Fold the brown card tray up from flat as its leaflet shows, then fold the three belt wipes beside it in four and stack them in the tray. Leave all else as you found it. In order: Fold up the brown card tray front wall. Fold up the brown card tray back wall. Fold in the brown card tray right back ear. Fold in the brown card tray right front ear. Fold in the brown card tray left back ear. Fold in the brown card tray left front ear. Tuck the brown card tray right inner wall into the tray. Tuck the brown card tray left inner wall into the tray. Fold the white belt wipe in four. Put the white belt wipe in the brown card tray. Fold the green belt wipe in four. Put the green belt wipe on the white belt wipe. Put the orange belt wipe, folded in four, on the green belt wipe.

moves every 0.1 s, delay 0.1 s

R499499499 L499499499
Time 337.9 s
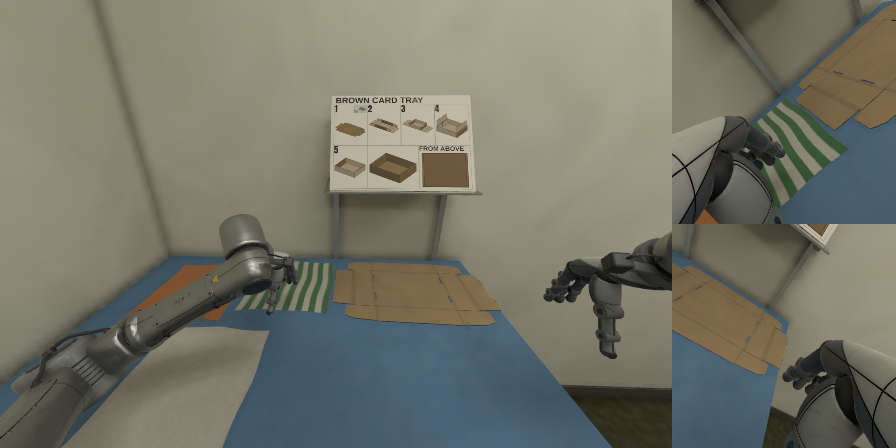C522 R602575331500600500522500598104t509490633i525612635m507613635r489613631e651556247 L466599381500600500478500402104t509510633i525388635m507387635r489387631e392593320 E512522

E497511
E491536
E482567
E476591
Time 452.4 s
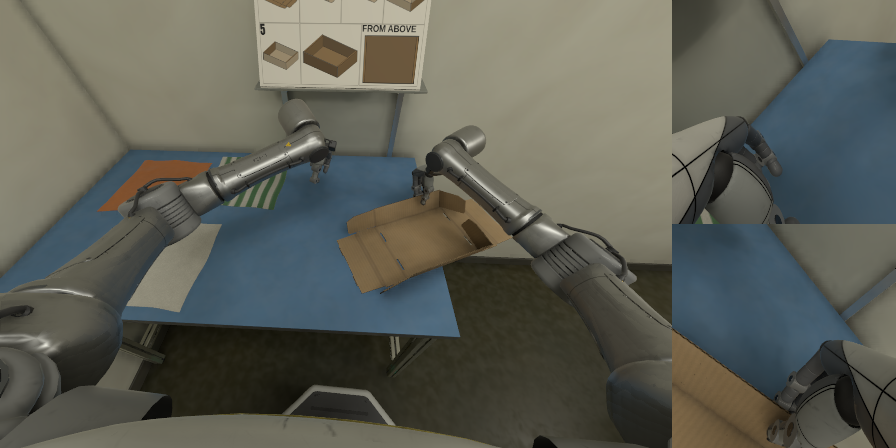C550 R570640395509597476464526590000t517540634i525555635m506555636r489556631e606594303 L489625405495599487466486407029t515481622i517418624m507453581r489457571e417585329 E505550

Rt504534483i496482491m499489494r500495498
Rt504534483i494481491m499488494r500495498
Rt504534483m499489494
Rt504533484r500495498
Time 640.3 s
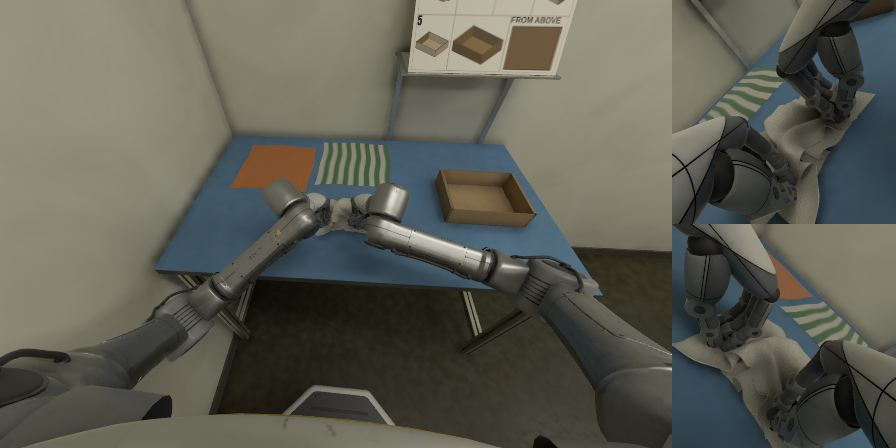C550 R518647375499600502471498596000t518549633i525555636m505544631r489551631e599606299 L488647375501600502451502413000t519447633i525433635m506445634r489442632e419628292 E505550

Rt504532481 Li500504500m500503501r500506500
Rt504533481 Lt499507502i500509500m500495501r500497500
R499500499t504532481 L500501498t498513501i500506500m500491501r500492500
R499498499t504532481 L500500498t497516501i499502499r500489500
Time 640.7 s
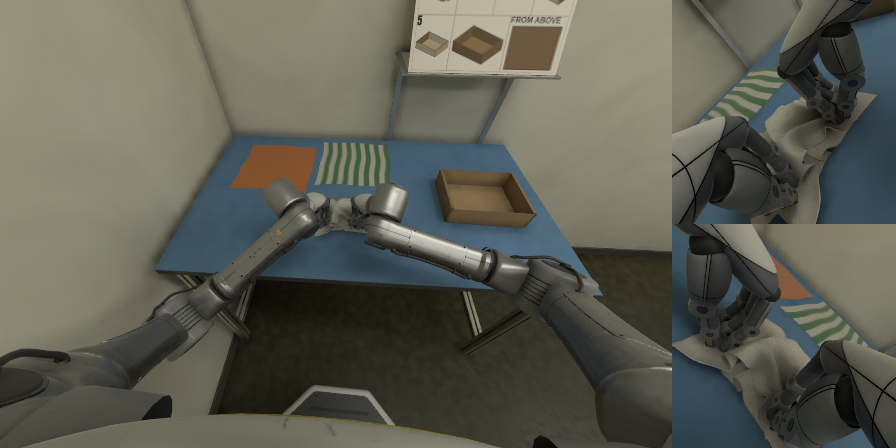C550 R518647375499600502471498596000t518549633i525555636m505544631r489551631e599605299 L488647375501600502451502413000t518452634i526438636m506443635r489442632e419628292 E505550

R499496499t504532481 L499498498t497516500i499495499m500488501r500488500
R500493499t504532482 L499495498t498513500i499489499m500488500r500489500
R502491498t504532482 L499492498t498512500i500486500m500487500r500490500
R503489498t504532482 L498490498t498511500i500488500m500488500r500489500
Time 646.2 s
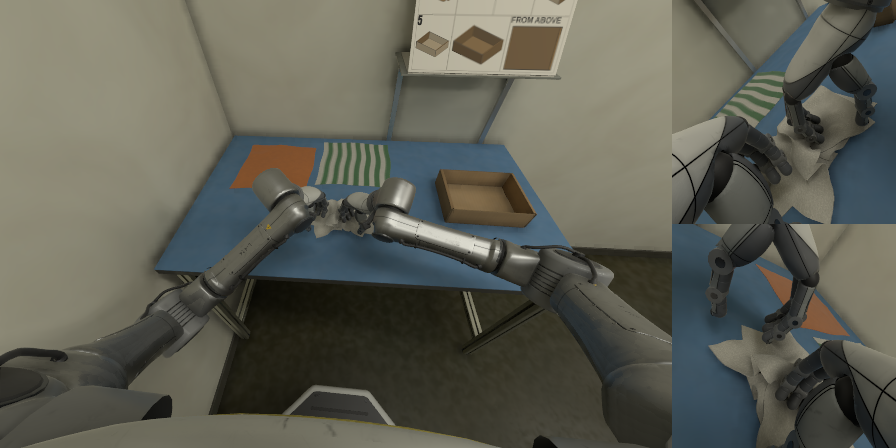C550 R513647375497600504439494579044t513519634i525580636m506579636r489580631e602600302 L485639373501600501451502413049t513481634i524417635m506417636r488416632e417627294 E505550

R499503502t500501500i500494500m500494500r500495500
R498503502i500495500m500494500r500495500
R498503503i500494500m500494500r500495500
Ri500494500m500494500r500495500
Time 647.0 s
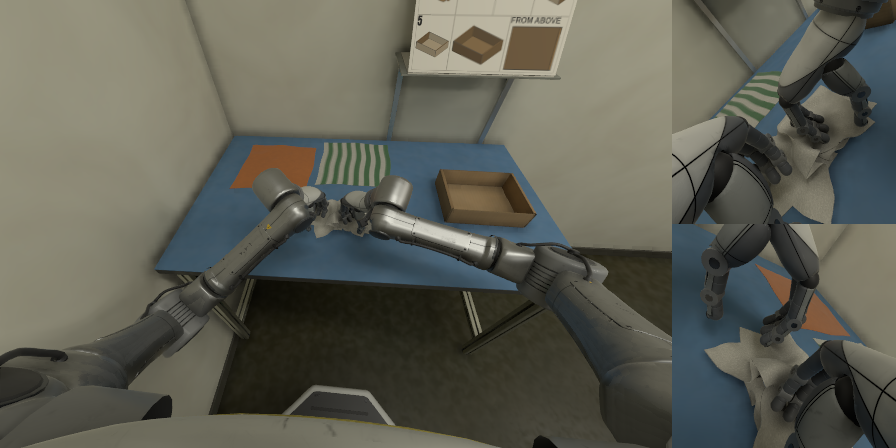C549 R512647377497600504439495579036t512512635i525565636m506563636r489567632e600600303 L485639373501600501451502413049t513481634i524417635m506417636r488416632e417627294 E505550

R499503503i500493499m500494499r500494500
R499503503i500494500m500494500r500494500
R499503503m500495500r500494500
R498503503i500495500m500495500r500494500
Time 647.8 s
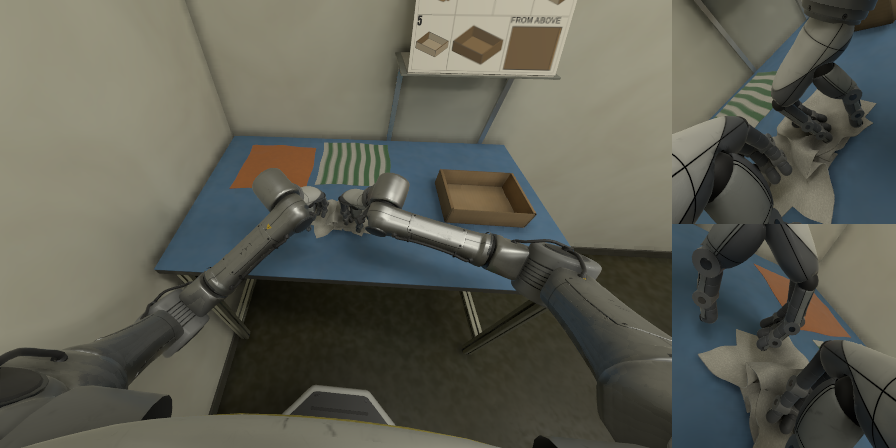C549 R510647379497600504439495579021t512513635i524551634m506551635r489553632e599599305 L485639373501600501451502413049t513481634i524417635m506417636r488416632e417627294 E505550

R498503502t505545484i495482491m499489494
R498501501t503532487m499493496
R499501500t503529488
Rt502524490i494482490
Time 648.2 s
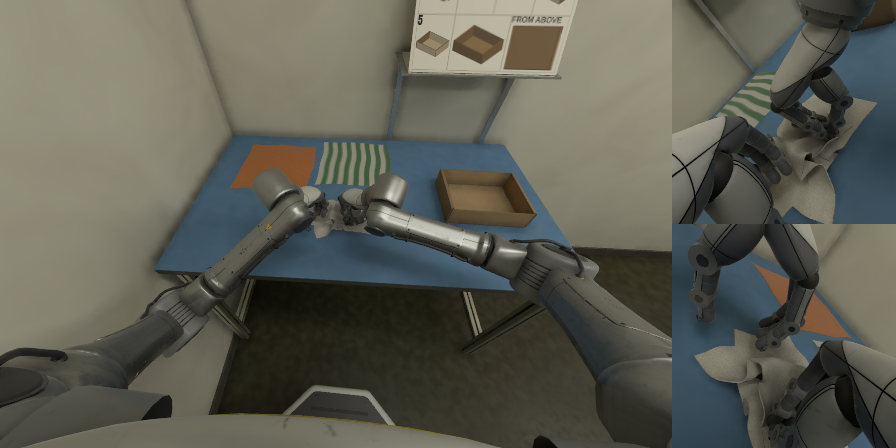C550 R510647380497600505439494579000t518542630i524549634m506545632r489551632e598600304 L485639373501600501451502413049t513481634i524417635m506417636r488416632e417627293 E505550

Rt502524489
Rt502523489
Rt502523489
Rt502523489
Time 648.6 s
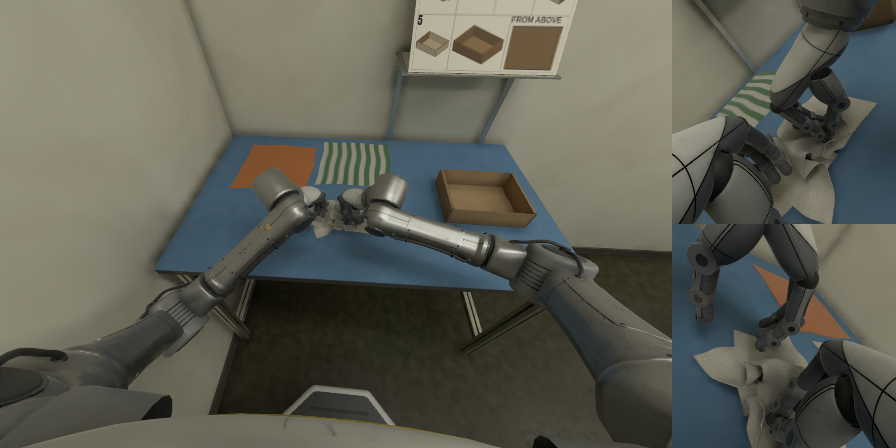C550 R510647380496600505439494579000t518544630i525550634m506543631r489551632e598600304 L485639373501600501451502413049t513481634i524417635m506417636r488416632e417627293 E505550

Rt502523489
Rt502523489
Rt502523489
Rt502523489m499497498 Lt500501500i500499500m500499499
R499500499t500512495i497492496m500507502r500509501 Lt499505500i500495500m500495499r500496500
R499499499t496487503i501516502m502527506r500522502 Lt499507500i500493500m500493500r500493500
R499497499t494467504i501539502m502546505r500538500
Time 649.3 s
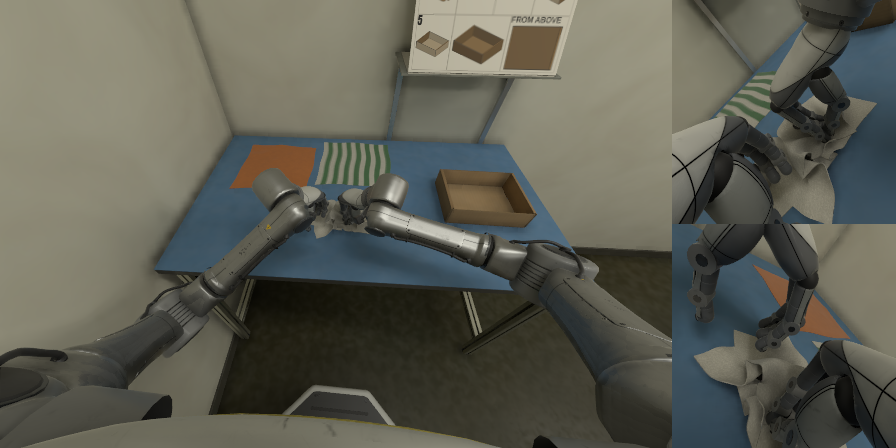C550 R510647380496600505439494579000t518545630i525552635m506546631r489557632e598600304 L485639373501600501451502413055t513484634i525414635m506414635r488413632e417627293 E505550

R500495499t494464505i501543501m501539504
R500494499t495469501i498535498m498520499r500516498
R500492499t497480499i498516497m498510499r500508499
R502490499t499494499i499503499m499506499e503492504 L500499499500498500500
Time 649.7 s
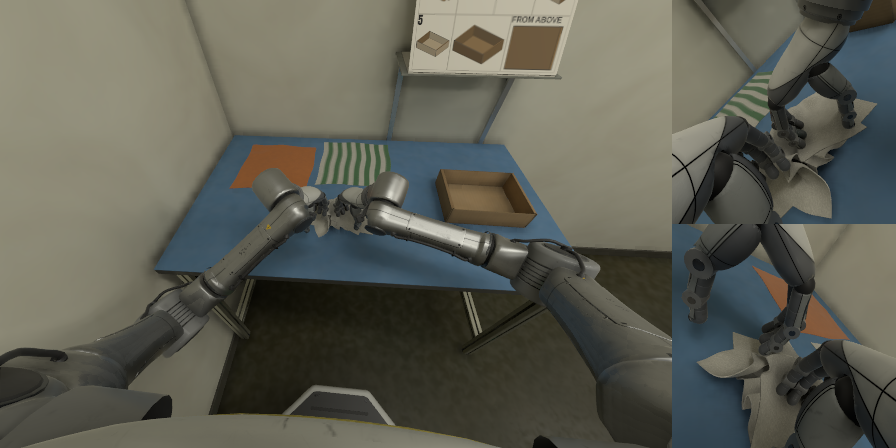C550 R510645380496600505439494579069t511507634i525596635m507589636r489590632e598599305 L485639373501600501451502413063t512488634i525410635m506410635r488409632e417627293 E505550

R505490498499501500500t501503500i501497501 L501499500500495500500
R508488497499503499500t501506500i501495501 L502499501501493500500
R510487497499504499500 L503499502501491500500
R511488498499507499500 L502500502500490501500
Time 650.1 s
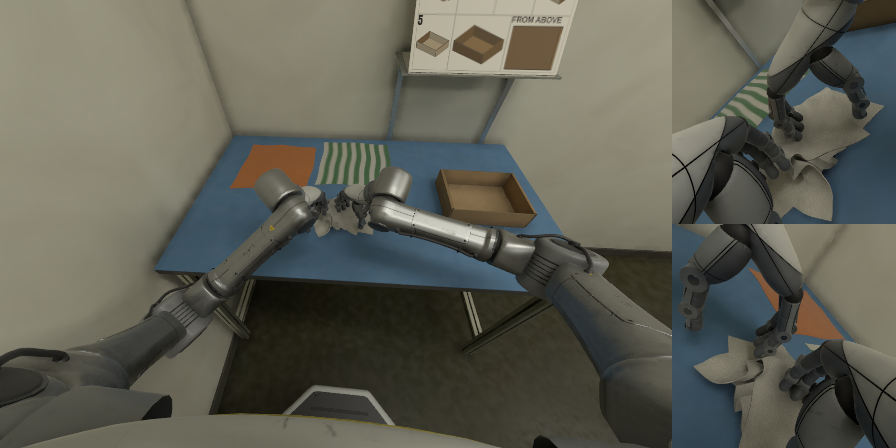C550 R512641379497600504441495581071t511507634i525594635m506594635r489594632e601596305 L485639373501600502459502409063t512488634i525410635m506410635r488409632e420628293 E505550

R513491498499510499500 L503500502500490501500
R515494499499511499500 L503499502501490500500
R514495500499512500500 L502499502501490500500
R514496500499512500500 L502499501500490500500
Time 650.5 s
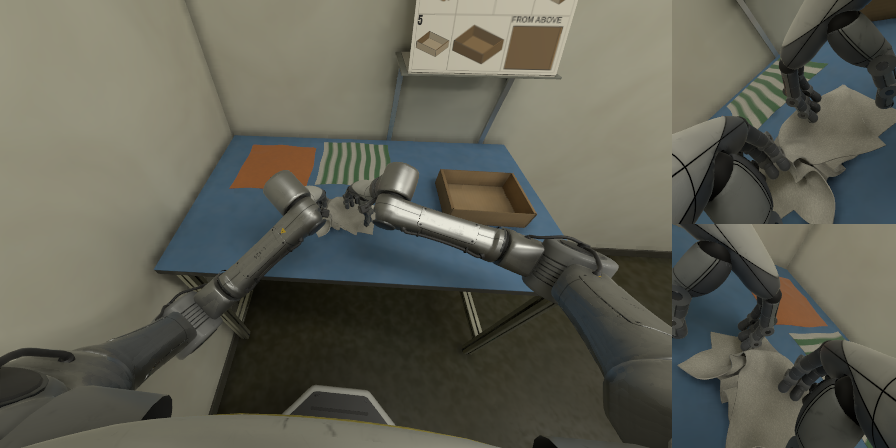C550 R518638379498600503453497588070t512508634i525594635m506594635r489594632e603597303 L486639375501600502473502404063t512488634i525410635m506410635r488409632e425629293 E505550

R514497499500512499500 L502499502500490500500
R514496500500512499500 L503499502501491500500
R513496500500512500500 L502500502501491501500
R513496500499512500500 L502501502500491500500
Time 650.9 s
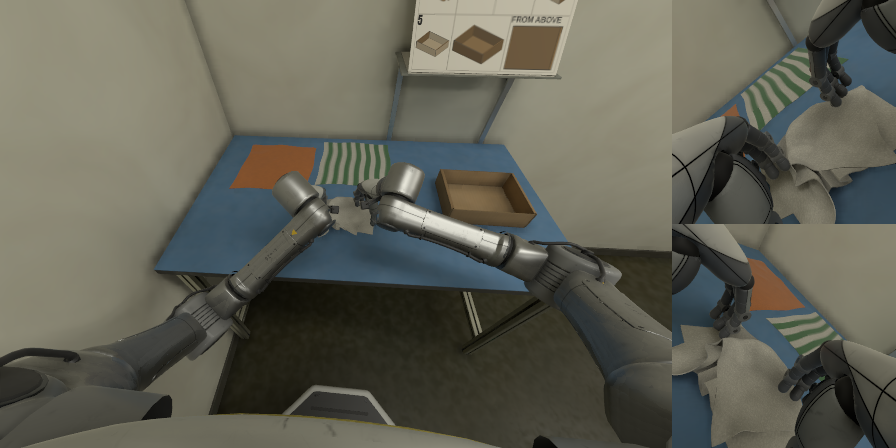C550 R524636379499600502470497595070t512508634i525594635m506594635r489594632e604599301 L487639376500600503487503401063t512488634i525410635m506410635r488409632e430630293 E505550

R513497500499512499500 L502503501500492500500
R511497500500510499500 L501505500
R507498499500507499500 L500508499
R503498499 L500507499
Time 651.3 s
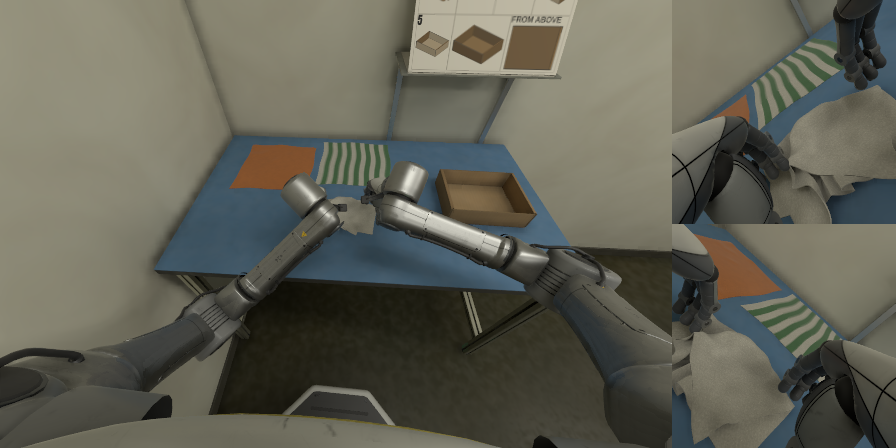C550 R529635379499600502486498599070t512508634i525594635m506594635r489594632e604600300 L488641376500600503496503400063t512488634i525410635m506410635r488409632e433631292 E505550

L500505499
hold
L499500499500499500500
R500499499
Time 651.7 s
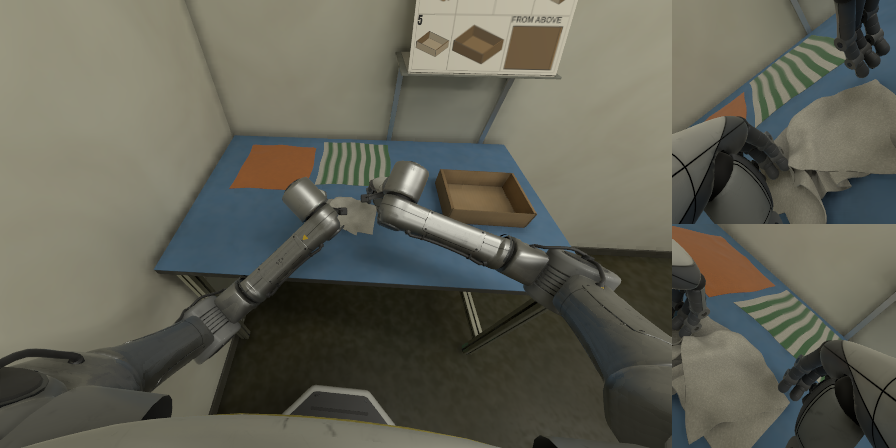C550 R530635379500600502488498599070t512508634i525594635m506594635r489594632e604600300 L488643376500600503496503400063t512488634i525410635m506410635r488409632e433631291 E505550

hold
L500500499
L500503499
L499506500
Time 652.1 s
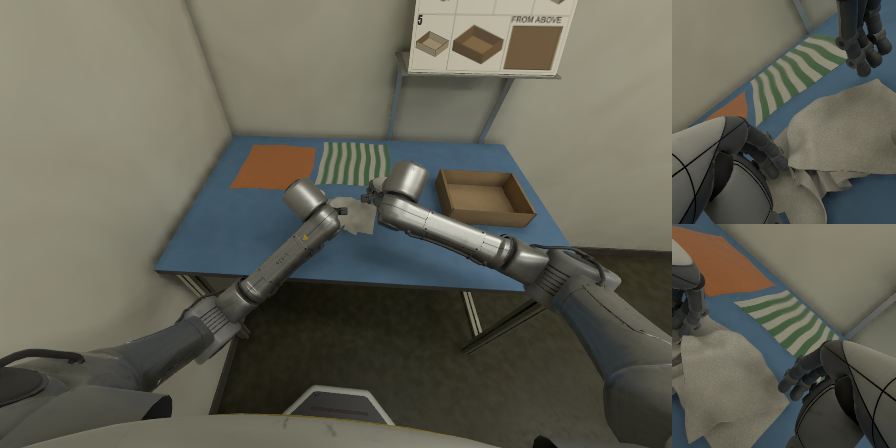C550 R530635379500600502488498599070t512508634i525594635m506594635r489594632e604600300 L488644376500600502497502400063t512488634i525410635m506410635r488409632e433631291 E505550

L499508500
L499507499
L500505499
L500504499
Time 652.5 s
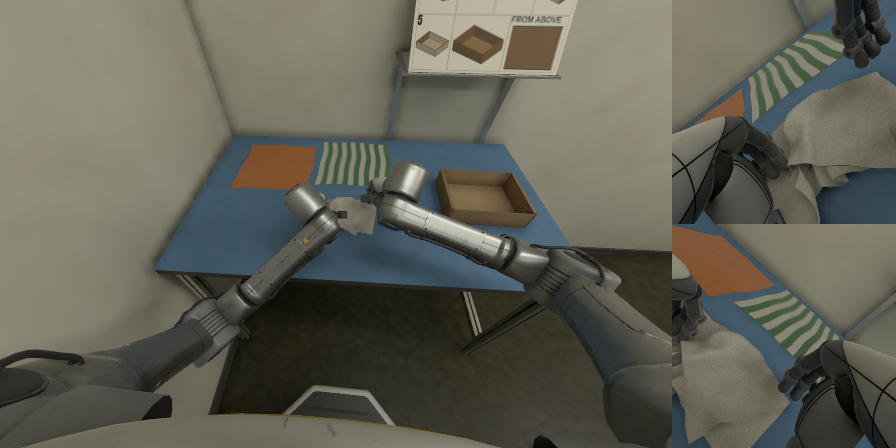C550 R530635379500600502488498599070t512508634i525594635m506594635r489594632e604600300 L488647377500600502497502400063t512488634i524410635m506410635r488409632e432632290 E505550

L500503499
L500503499
hold
hold
Lt501495500i501503500m500503500r500503500
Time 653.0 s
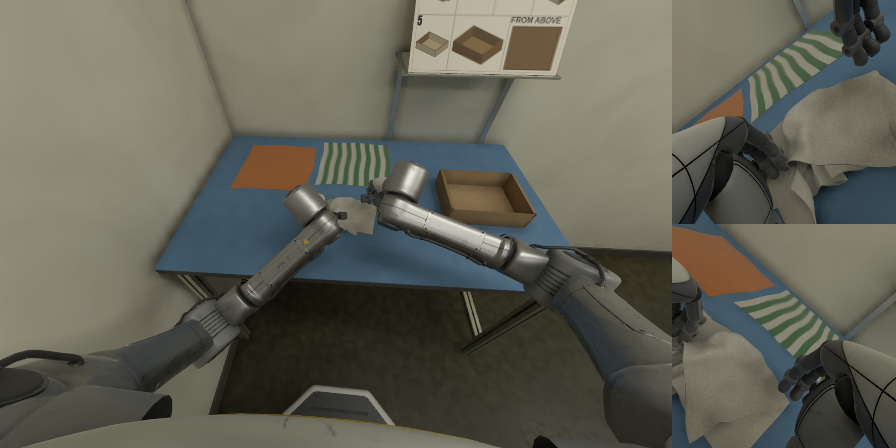C550 R530635380500600502488498599070t512508634i525594635m506594635r489594632e604600301 L488647377500600503497503400063t512489633i525410635m506410635r488409632e433632290 E505550

L500503500t501493500i500505500m500505500r500505500
L500503501i500505500r500505500
L500503502i500505500m500505500r500505500
L499503502i500505500m500505500r500505500
L499503502i501505500m500505500r500505500
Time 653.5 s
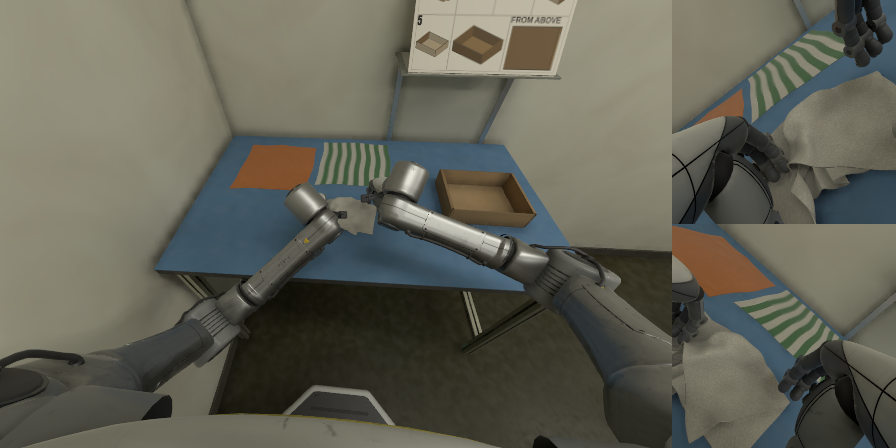C550 R530635380500600502488498599070t512508634i525594635m506594635r489594632e604600301 L488647378500600503497503400055t513486634i524414635m506415635r488416632e433632291 E505550

L500503502t501495500i501505500m500505500r500505500
L500503501m500505500r500506500
L500503501i500504500m500505500r500506500
L500503501t501495500i500504500m500505500r500506500
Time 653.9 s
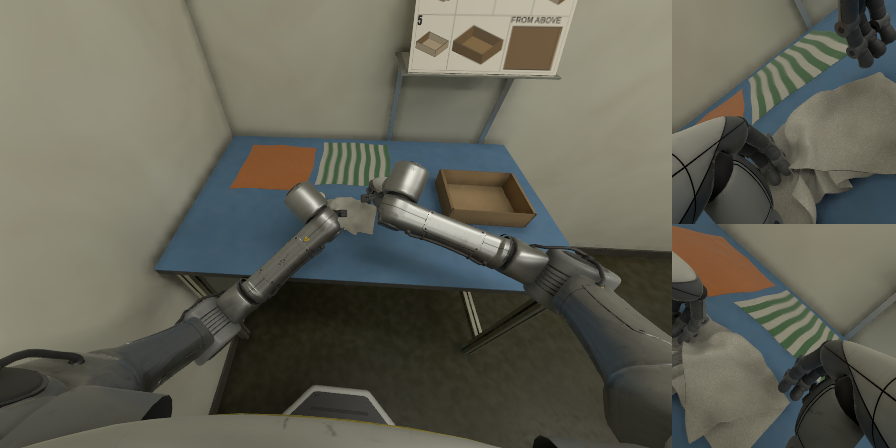C550 R530635380500600502488498599070t512508634i525594635m506594635r489594632e604600301 L488647379500600503497503400050t513485634i525418635m506420635r489423632e433631291 E505550

L500503502i500504501m500505500r500506500
Lt501494501m500505500r500506500
L500504501t501495500i500504500m500505500r500506500
L499504501t501495500i500505500m500505500r500506500
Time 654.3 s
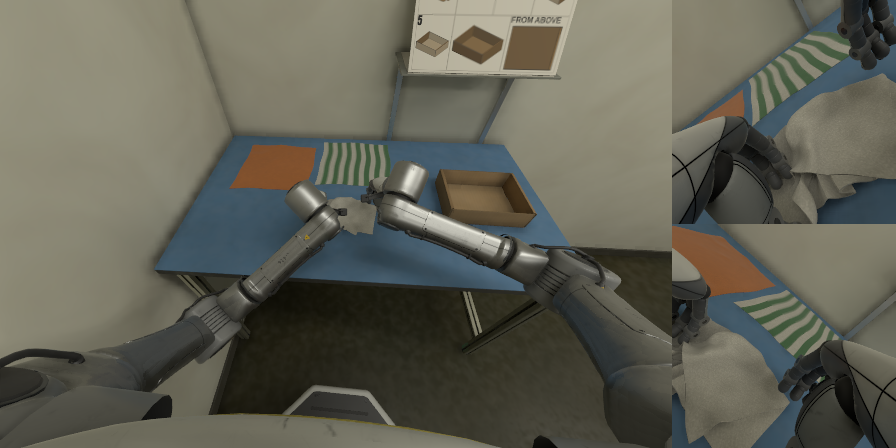C550 R530635380500600502488498599070t512508634i525594635m506594635r489594632e604600301 L488647380500600503497503400042t513481634i524422636m506425636r489431632e433631292 E505550

L499504502t501493500i501505500m500506500r500506500
L500504502i501505500m500506500r500506500
L500504501t501493500i500505500m500506500r500506500
L500504501t501496499i500505500m500506499r500506500
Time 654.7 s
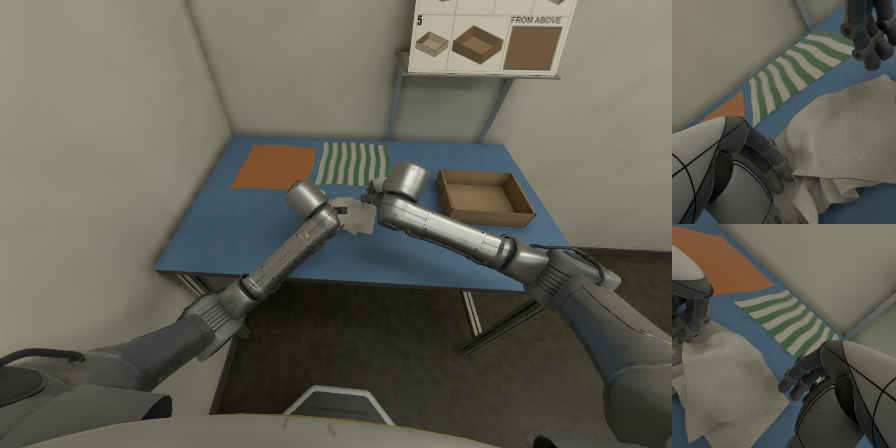C550 R530635380500600502488498599070t512508634i525594635m506594635r489594632e604600301 L488647381500600503497503400035t514479635i525427636m506430636r489439632e433631293 E505550

L500504502i500505500m500507499r500506499
Li500505500m500506500r500506499
L499504501i500505500m500505500r500506500
L499504501i501500500m500506500
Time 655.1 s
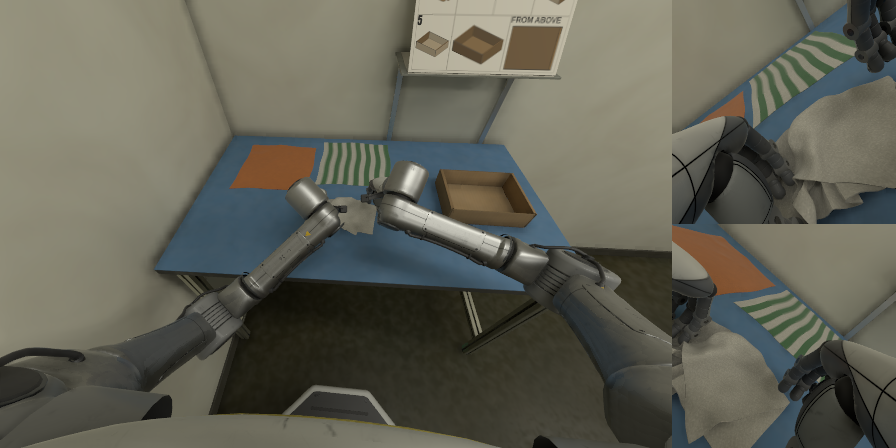C550 R530635380500600502488498599070t512508634i525594635m506594635r489594632e604600301 L488647383500600503497503400027t514477634i524432636m506437636r489446631e434630293 E505550

L500504501i500499500m500506499
L500504501m500506499
L500504501t501490499i500502500m500503499r500493500
L499504501t502475494i499510497m500506497
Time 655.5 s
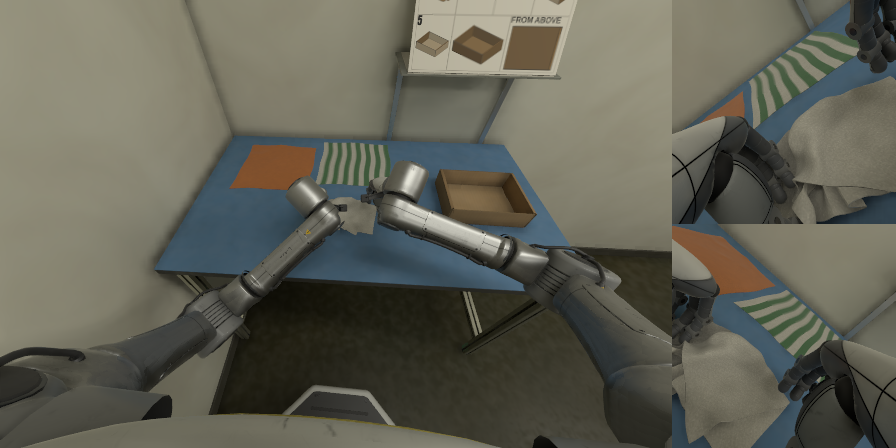C550 R530635380500600502488498599070t512508634i525594635m506594635r489594632e604600301 L488647384500600503497503400022t514477634i524435635m507442635r489447632e434630294 E505550

L499504501t504462488i498517494m499509495r500496500
L499504501t504463485i498520492m499511495r500501500
Lt502477490m499508497r500503500
L500502499t501478490i498516494m500508497r500504500
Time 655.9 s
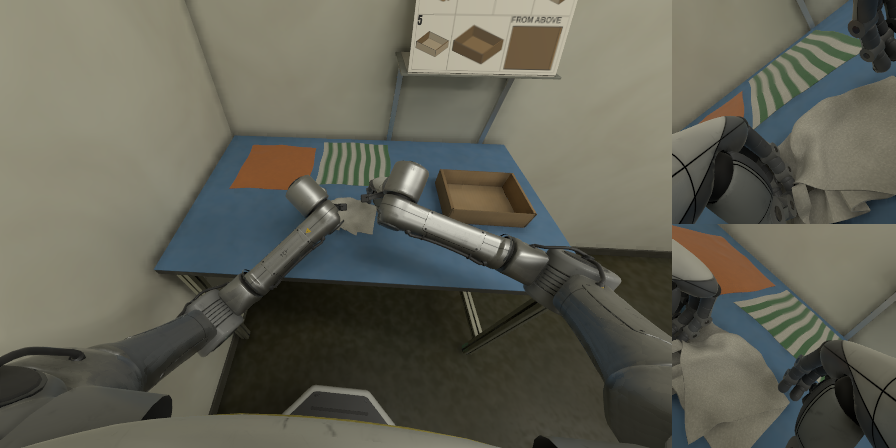C550 R530635380500600502488498599070t512508634i525594635m506594635r489594632e604600301 L488648384500600503497503400000t519450628i525444632m506451631r489444632e434630294 E505550

Lt501482492i497515494m500506498r500504500
Lt501482491i496516493m500507498
Lt501480490i495517493
Lt501480490i494518493r500501500
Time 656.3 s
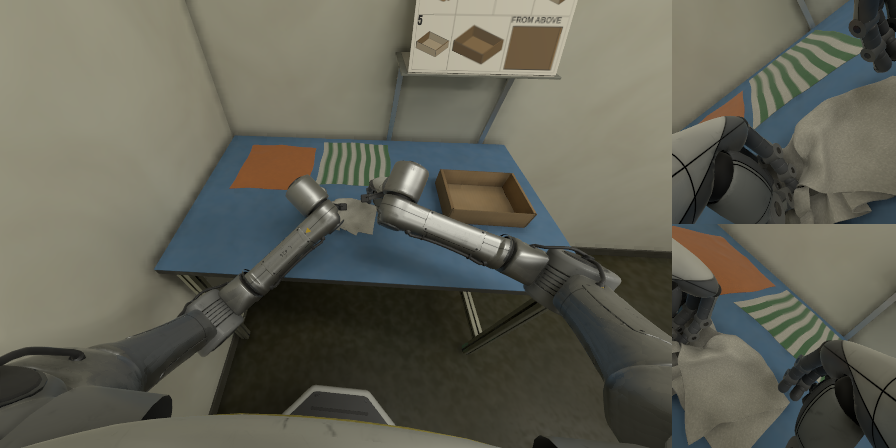C550 R530635380500600502488498599070t512508634i525594635m506594635r489594632e604600301 L488648384500600503497503400000t519449628i526444634m505458630r489448632e434629295 E505550

Lt501480490
Lt502479489i495520491m500501500
Lt502479489i496521490
Lt502478488
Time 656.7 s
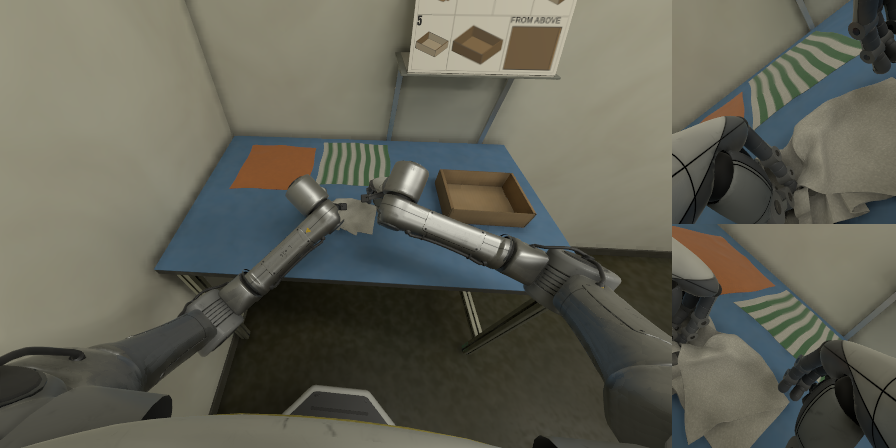C550 R530635380500600502488498599070t512508634i525594635m506594635r489594632e604600301 L488647385500600503497503400000t519449629i526444635m505458630r489449632e434629295 E505550

Lt502478488
Lt502478488i495521490
Lt502478488
Lt502477488
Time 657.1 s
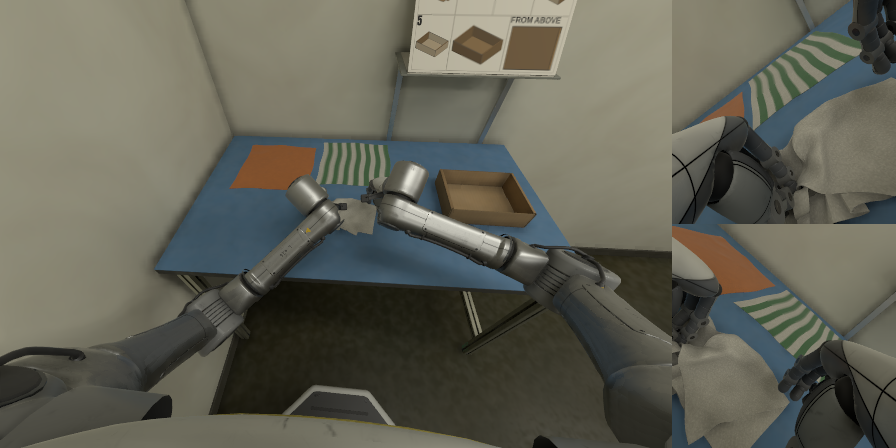C550 R530635380500600502488498599070t512508634i525594635m506594635r489594632e604600301 L488647385500600503497503400000t519449629i525444635m505458630r489449632e434629295 E505550

Lt502478488
Lt502477488
Lt502477488
Lt502477488
Lt502477487
L500503499t502477487i494522489
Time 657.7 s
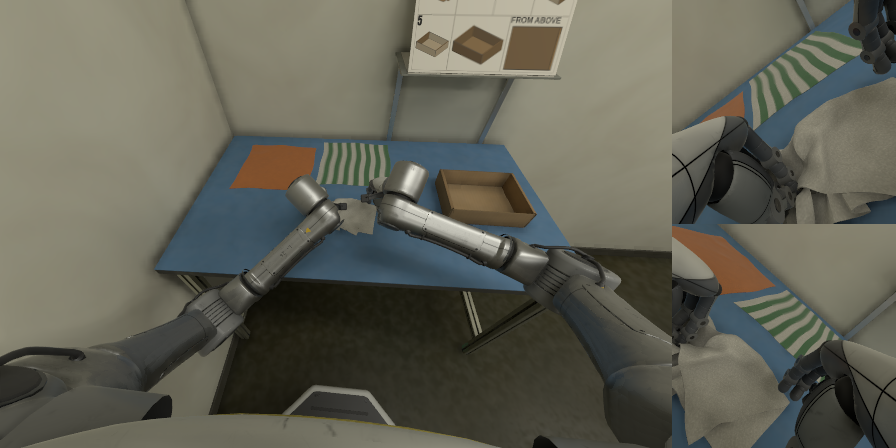C550 R530635380500600502488498599070t512508634i525594635m506594635r489594632e604600301 L488647384500600503497503400000t519449630i526444635m505458631r489449632e434629295 E505550

L500501499t502477487
L499499499t502477487
L499497499t502477487
L498493499t502477487
L497490498t502478487
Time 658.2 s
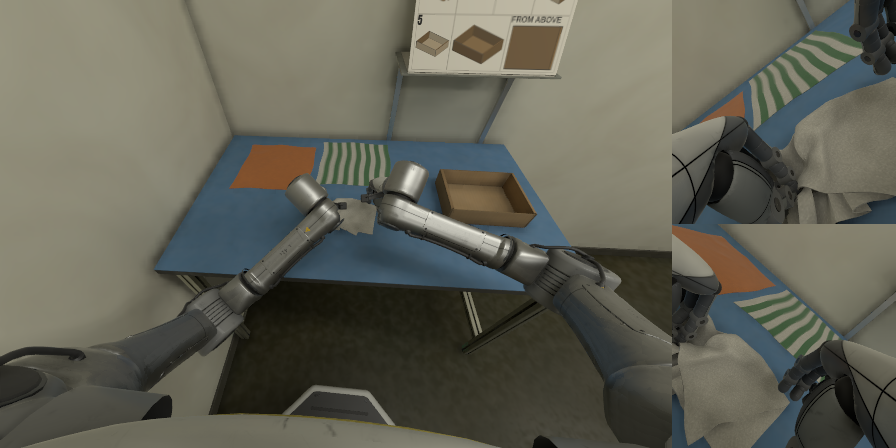C550 R530635379500600502488498599070t512508634i525594635m506594635r489594632e604600300 L487646384500600502497502400000t519448630i526443636m506458631r489449632e434629295 E505550

L495488496t502478487m500502498
L493488496t502478487
L492488496t502478488
L491489496t502478488
